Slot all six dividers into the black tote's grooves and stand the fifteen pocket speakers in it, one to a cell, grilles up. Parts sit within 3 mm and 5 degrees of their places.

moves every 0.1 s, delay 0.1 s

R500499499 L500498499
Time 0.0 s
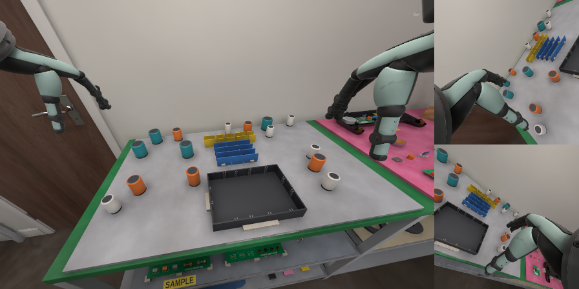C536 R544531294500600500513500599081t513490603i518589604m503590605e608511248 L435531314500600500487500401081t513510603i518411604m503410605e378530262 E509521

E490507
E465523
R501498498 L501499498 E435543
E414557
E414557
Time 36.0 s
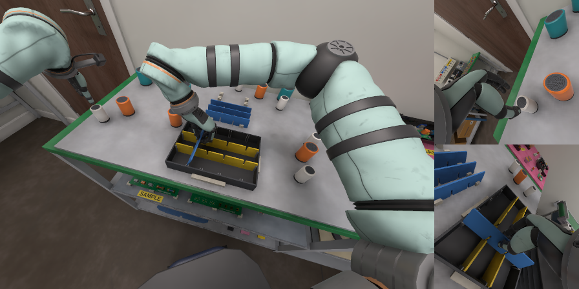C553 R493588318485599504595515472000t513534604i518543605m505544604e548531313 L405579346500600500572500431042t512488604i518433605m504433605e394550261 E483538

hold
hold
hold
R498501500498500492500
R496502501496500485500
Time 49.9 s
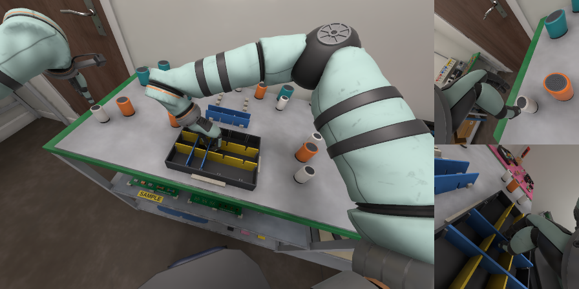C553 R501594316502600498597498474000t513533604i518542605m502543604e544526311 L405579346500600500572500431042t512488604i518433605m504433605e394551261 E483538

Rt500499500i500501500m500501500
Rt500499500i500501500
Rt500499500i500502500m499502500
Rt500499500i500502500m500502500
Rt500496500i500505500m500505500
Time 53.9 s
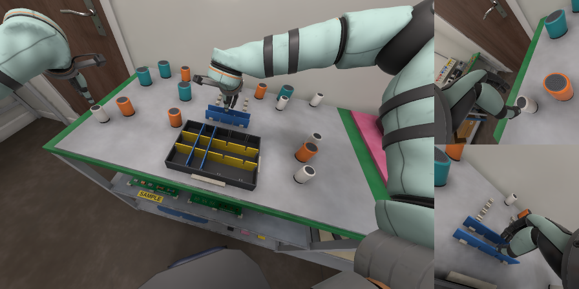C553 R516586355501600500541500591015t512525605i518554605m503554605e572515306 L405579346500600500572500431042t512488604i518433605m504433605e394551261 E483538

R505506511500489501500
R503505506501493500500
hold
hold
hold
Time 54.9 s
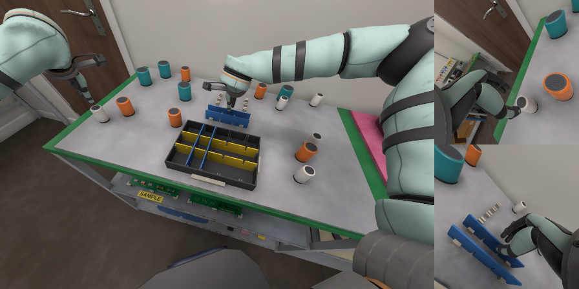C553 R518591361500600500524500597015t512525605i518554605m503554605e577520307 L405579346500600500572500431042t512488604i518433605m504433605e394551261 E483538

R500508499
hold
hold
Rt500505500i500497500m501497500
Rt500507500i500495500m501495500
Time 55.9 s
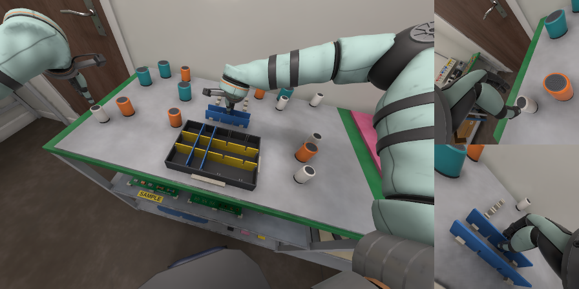C553 R518595361500600499524501597001t512533605i518547606m503547606e576522308 L405579346500600500572500431042t512488604i518433605m504433605e394551261 E483538

Rt502515494i499492496m500496497
Rt503526487i499486492m501493495
Rt505533481i498481489m501489494
R500497499
R500488499m500489494
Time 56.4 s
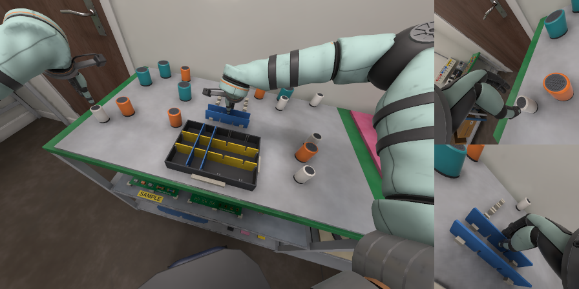C553 R518596361500600499524501597000t513536604i521545605m504546605e576522308 L405579346500600500572500431042t512488604i518433605m504433605e394551261 E483538

R500477499t504530483i497480489
R500466497500501500500
R500462494499504501500
R500475489498510503500
R499491484497515504500
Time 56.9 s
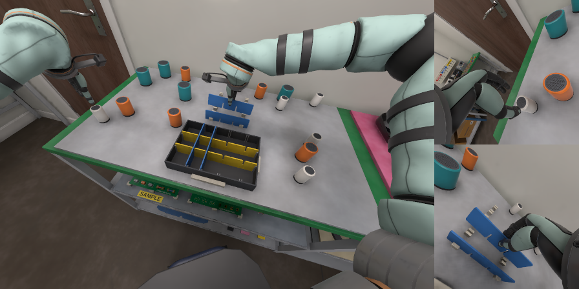C553 R518583360499600499527501596000t513537604i517546605m505546605e577516305 L405579346500600500572500431042t512488604i518433605m504433605e394551261 E483538

R498498482497517504500
R498499481497517505500
R498499481497517505500
R499498481497517505500
R499499481497517505500
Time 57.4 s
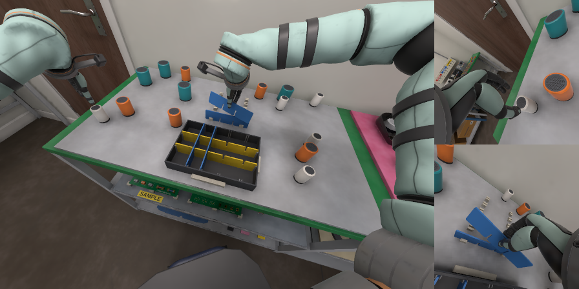C553 R517581350489599496554510583000t513537604i517546605m505546605e576514305 L405579346500600500572500431042t512488604i518433605m504433605e394551261 E483538

R498499481497517505500
R498499481496517505500
R498499481496517505500
R499500481497517505500
R499499480497516505500
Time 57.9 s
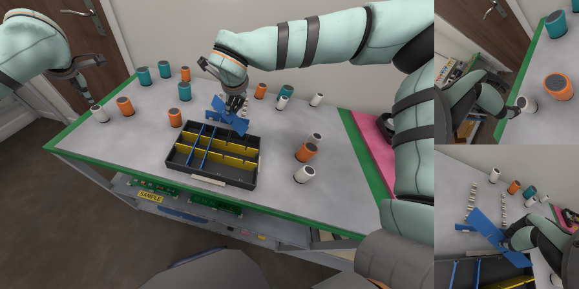C553 R515581340477597495577521561000t513537604i517546605m505546605e575514305 L405579346500600500572500431042t512488604i518433605m504433605e394551261 E483538

R498499480496516505500
R498499481497517505500
R499500481497517505500
R499499481496517506500
R498499481496517506500
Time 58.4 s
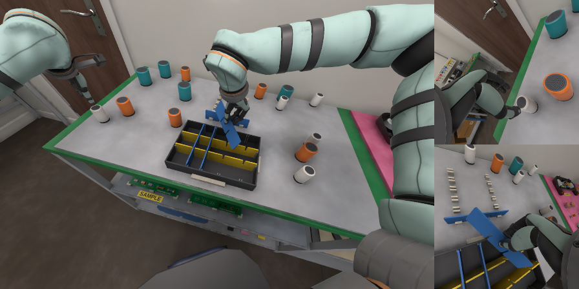C553 R514581330467594499589531532000t513537604i517546605m505546605e577515305 L405579346500600500572500431042t512488604i518433605m504433605e394551261 E483538

R498500481497517505500
R498499480497517505500
R498499480497517505500
R498499480497516505500
R498500481496516505500
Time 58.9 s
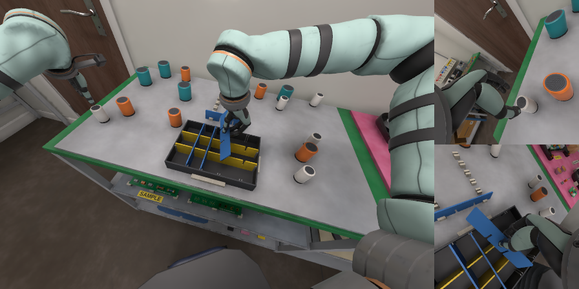C553 R512582320458591506591542500000t513537604i517546605m505546605e579519306 L405579346500600500572500431042t512488604i518433605m504433605e394551261 E483538

R499499484497514504500
R499499488498510503500
R499499493499505502500
hold
hold
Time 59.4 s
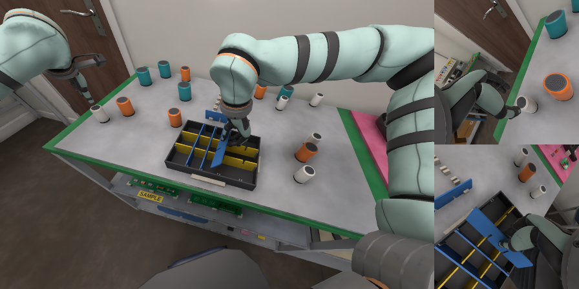C553 R511582313454588512585547479000t513537604i517546605m505546605e582521306 L405579346500600500572500431042t512488604i518433605m504433605e394551261 E483538

hold
hold
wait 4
R505502498499499501500t505529483m499488493
R509506497
R511508497
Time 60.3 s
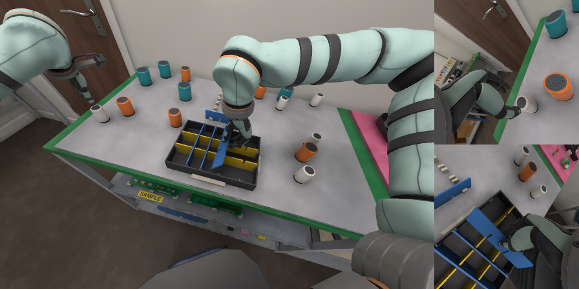C553 R513583313453588510585548479000t513537604i517546605m504546605e583522306 L405579346500600500572500431042t512488604i518433605m504433605e394551261 E483538

R511509497m501490494
R510508497
R508506497500500499500
R501502499498500493500
R494499500496500485500
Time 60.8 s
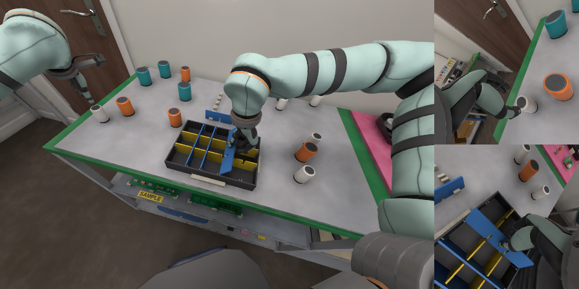C553 R518588312455589510586546479000t513537604i517546605m505546605e587524305 L405579346500600500572500431042t512488604i518433605m504433605e394551261 E483538

R491498501495500482500t505529484m499488494
R491499501496500482500
R494500500498500489500
R498501499499500496500m504491496
hold
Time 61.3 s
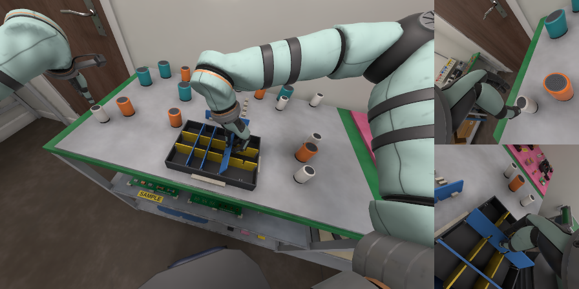C553 R515587313479598504595522477000t512537604i517546605m500546605e571520309 L405579346500600500572500431042t512488604i518433605m504433605e394551261 E483538

hold
R499495499m501489494
R499489499500500501500
R499490499502500505500
R500494499503500510500
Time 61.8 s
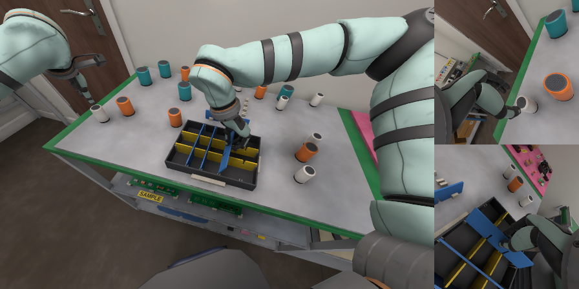C553 R515584312478597504595523477000t512537604i517546605m503546605e571519308 L405579346500600500572500431042t512488604i518433605m504433605e394551261 E483538

R499496499503500514500
R498497500504500515500
R499498500503500513500
R499499500502500510500
R499499499
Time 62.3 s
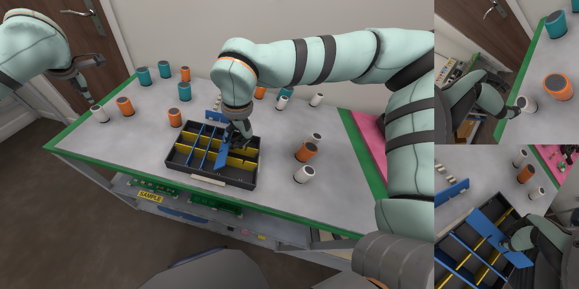C553 R513583313455589509586546479000t512537604i517546605m503546605e582522307 L405579346500600500572500431042t512488604i518433605m504433605e394551261 E483538

hold
hold
hold
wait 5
R502500499501500498500
R504501498501501496500
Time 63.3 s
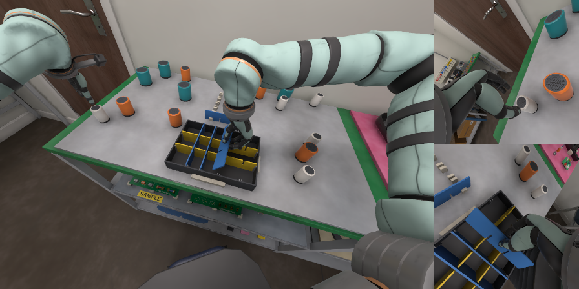C553 R513583313453588510585548479000t512537604i517546605m503546605e584523306 L405579346500600500572500431042t512488604i518433605m504433605e394551261 E483538

R506504497
R508506497500500499500
R510507497
R509506497500500498500
R501502499498500492500t504528484
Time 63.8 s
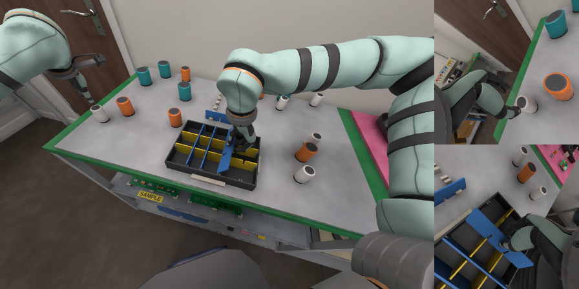C553 R516587312457589511587545479000t512537604i517546605m503546605e585524306 L405579346500600500572500431042t512488604i518433605m504433605e394551261 E483538

R494499500496500485500
R491498501496500482500
R492498501496500483500
R496499500498500489500
hold
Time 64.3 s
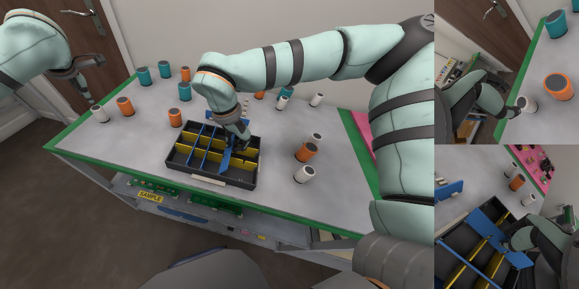C553 R515587313480598505595520477000t512537604i517546605m503547605e570520309 L405579346500600500572500431042t512488604i518433605m504433605e394551261 E483538

hold
R498501500498500493500
R494502501496500485500
R492506501496500484500
R494509501497500486500
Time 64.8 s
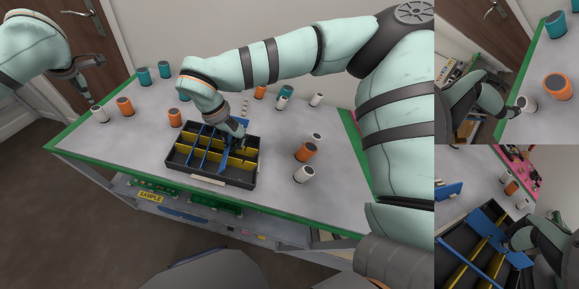C553 R514588313495600502597506476000t512537604i517546605m503546605e560519310 L405579346500600500572500431042t512488604i518433605m504433605e394551261 E483538

R498511500499500494500
R501512499501500503500
R502510499502500506500
R502507498502500506500t503522490i499484493m501491496
R501503499t501508497i500494498m500497499
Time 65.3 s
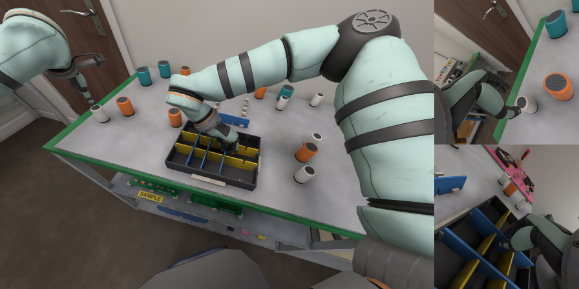C553 R513594313502600500597498476000t512537604i517546605m503546605e554522311 L405579346500600500572500431042t512488604i518433605m504433605e394551261 E483538

Rt499500500i499501500m500501500
Rt499499500i498502500m500502500
Ri499502500m500502500
R501500499t500499499i499502500m500503500
Rt500493499i499506500m500506500
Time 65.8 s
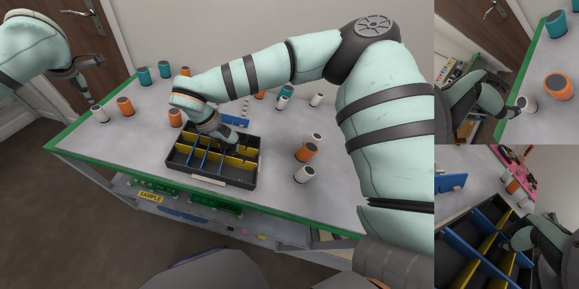C553 R513595313499600501597501476002t512534605i518548605m503548605e556523311 L405579346500600500572500431042t512488604i518433605m504433605e394551261 E483538

Rt501490499i500507500m500506500
Rt501492500i501505500m500503500
Ri501501500
hold
hold
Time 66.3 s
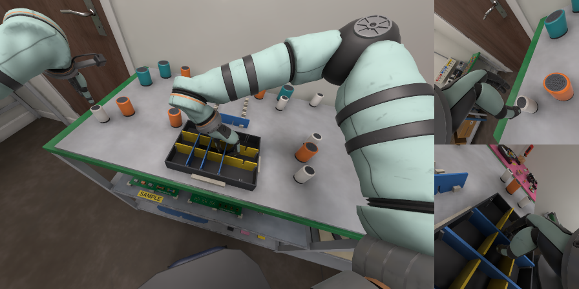C553 R513595313499600501597501476016t513525604i518554605m503554605e556523311 L405579346500600500572500431042t512488604i518433605m504433605e394551261 E483538

hold
hold
hold
hold
R501497499
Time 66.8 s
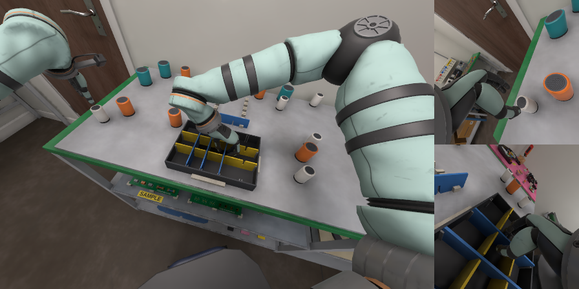C553 R513595313499600501597501476016t513525604i518553605m503554605e556523311 L405579346500600500572500431042t512488604i518433605m504433605e394551261 E483538

R501488499
R501478499500499500500
R501475503500495500500
R501477507500490500500
R501486511500486500500
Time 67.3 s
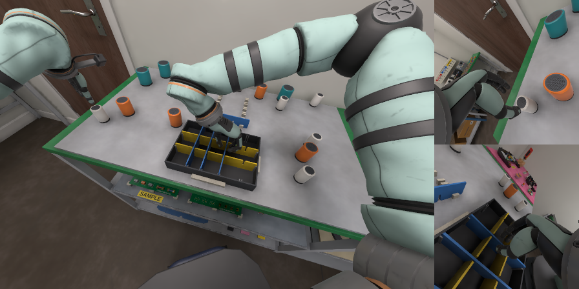C553 R513588314499600501598501479016t513525604i518553605m503554605e556517309 L405579346500600500572500431042t512488604i518433605m504433605e394551261 E483538

R502495514500483500500
R502498515500481500500
R503499515500481500500
R503498515501482500500
R502498515501482500500
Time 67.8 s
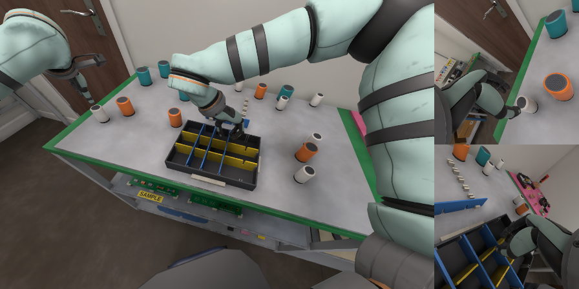C553 R514585322499600500599501511016t513525604i518553605m503554605e556512306 L405579346500600500572500431042t512488604i518433605m504433605e394551261 E483538

R502499515500482500500
R502499515500482500500
R502498514501481500500
R503498514501481500500
R503499515500482500500
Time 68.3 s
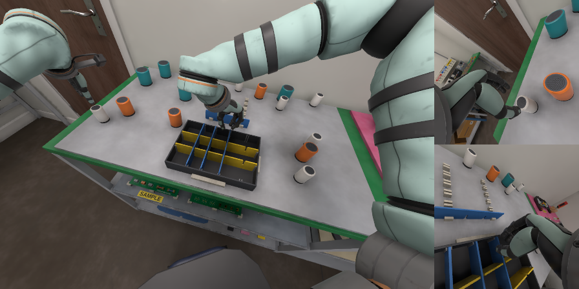C553 R514585331499600500589501545016t513525604i518553605m503554605e559509305 L405579346500600500572500431042t512488604i518433605m504433605e394551261 E483538

R502499515500482501500
R502499515500482501500
R502498514501482500500
R502498514501481500500
R502498515500481500500
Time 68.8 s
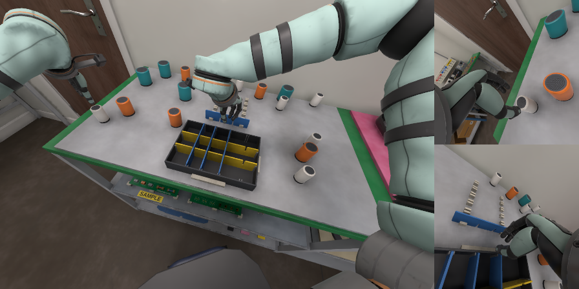C553 R515585339499600499569501573016t513525604i518553605m503554605e565509305 L405579346500600500572500431042t512488604i518433605m504433605e394551261 E483538

R503499515500482500500
R502499515501482501500
R502499515500482501500
R502499514500482500500
R502504511501485500500
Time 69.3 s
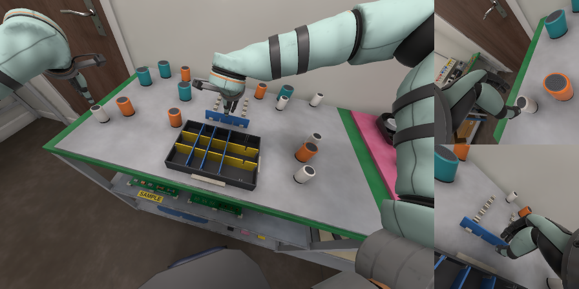C553 R516585348499600499539501592016t513525604i518553605m503554605e573511304 L405579346500600500572500431042t512488604i518433605m504433605e394551261 E483538

R502509508501490501500
R501507504500495501500
hold
hold
hold
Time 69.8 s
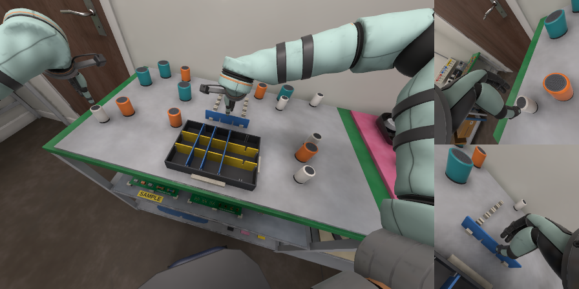C553 R516588352499600499523501597016t513525604i518553605m503554605e577515305 L405579346500600500572500431042t512488604i518433605m504433605e394551261 E483538

R500498498
hold
hold
R500506499
R500514500501500499500
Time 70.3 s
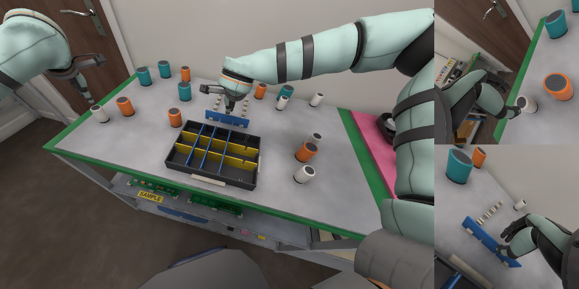C553 R516589352499600499524501597016t513525604i518553605m503554605e576515305 L405579346500600500572500431042t512488604i518433605m504433605e394551261 E483538

R499516500
R499515499
R500508499
hold
hold
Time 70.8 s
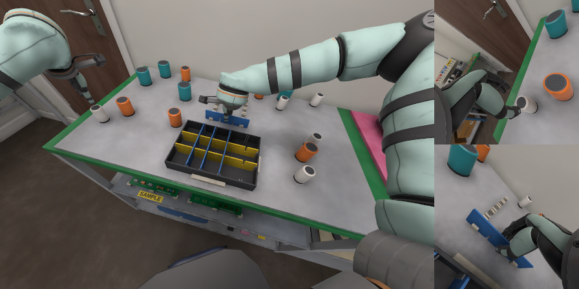C553 R516596352500600500524500597016t513525604i518553605m503554605e574518307 L405579346500600500572500431042t512488604i518433605m504433605e394551261 E483538

Rt500502500i500497500m500498500
Rt500504500i500495500m500495500
Ri500495500
Rt500504500i500495500m500495500
Rt500503500i500495500m500495500
Rt500503500i500494500m500495500
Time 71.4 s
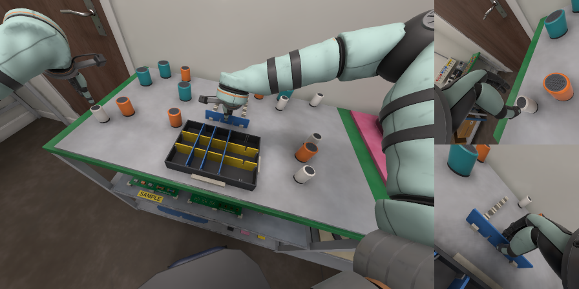C553 R516596352500600500524500597006t513529604i518548606m503548605e574518307 L405579346500600500572500431042t512488604i518433605m504433605e394551261 E483538

Rt500503500i500495500m500495500
Rt500504500m500496500
Rt500504499i499495498m500498499
Rt502516493i498488494m501495496
Rt503527486i498481490m501491494
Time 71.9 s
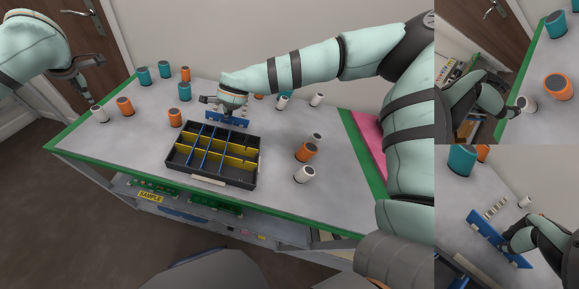C553 R516596352500600500523500597000t513531605i518543606m503544606e574518307 L405579346500600500572500431042t512488604i518433605m504433605e394551261 E483538

Rt504529484i499480489m501491494
R501497498i500479489m500491495
R500488498
R500477499m500490495
R501466497500502500500
